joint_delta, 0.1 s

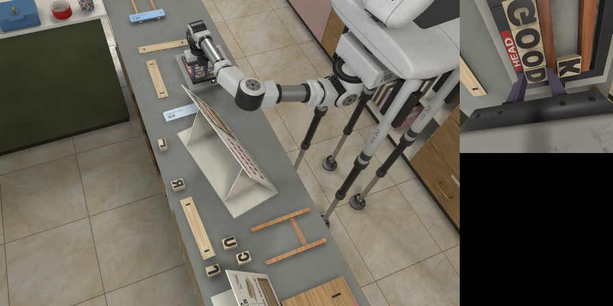R joints 7 99 91 84 80 89 4, 622 -438 50, -1 -1 -100, -100 7 1, 41. Torso joints 591. Base. Camera 1050 626 1212, -27 -46 -84, -90 44 4

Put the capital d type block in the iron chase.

R499500500501501500500515 B500500500
